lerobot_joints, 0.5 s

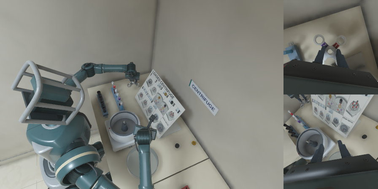R joints 59 63 -36 129 -93 79 17, 420 -175 246, 42 49 -76, 70 -71 -7, 46. L joints 84 37 -84 68 -118 87 80, 630 319 115, 26 29 -92, 75 -66 0, 35. Torso joints 351. Base. Camera 130 -538 1050, 38 55 -75, 84 -53 3
{"right_j1.pos": 58.7, "right_j2.pos": 62.6, "right_j3.pos": -36.1, "right_j4.pos": 129.5, "right_j5.pos": -92.6, "right_j6.pos": 78.8, "right_j7.pos": 16.7, "right_grip.pos": 42, "left_j1.pos": 84.4, "left_j2.pos": 36.7, "left_j3.pos": -83.7, "left_j4.pos": 68.3, "left_j5.pos": -117.6, "left_j6.pos": 86.9, "left_j7.pos": 80.4, "left_grip.pos": 32, "t1.pos": 351.1, "forward.pos": 0.0, "left.pos": 0.0, "turn_left.pos": 0.0}

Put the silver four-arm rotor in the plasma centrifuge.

{"right_j1.pos": 58.7, "right_j2.pos": 62.6, "right_j3.pos": -36.0, "right_j4.pos": 129.5, "right_j5.pos": -92.6, "right_j6.pos": 78.8, "right_j7.pos": 16.8, "right_grip.pos": 42, "left_j1.pos": 89.1, "left_j2.pos": 39.8, "left_j3.pos": -81.4, "left_j4.pos": 76.2, "left_j5.pos": -114.3, "left_j6.pos": 90.6, "left_j7.pos": 72.0, "left_grip.pos": 0, "t1.pos": 351.0, "forward.pos": -0.3, "left.pos": 0.2, "turn_left.pos": 0.0}
